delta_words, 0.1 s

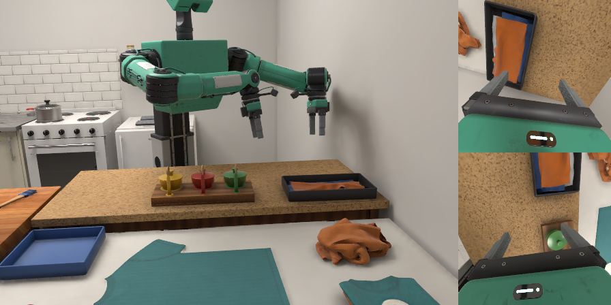R 98 310 1470, 16 97 -16, 9 -18 -98, 110. L 327 310 1494, -1 99 -17, -9 17 98, 110. Base. Camera 503, -1 25 97, 100 3 0

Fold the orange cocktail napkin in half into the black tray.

R left 25 up 12 away 28 tipnear 1 ccw 1 tipleft 1 L left 22 up 12 away 34 tipnear 1 ccw 1 tipleft 1 B500500500
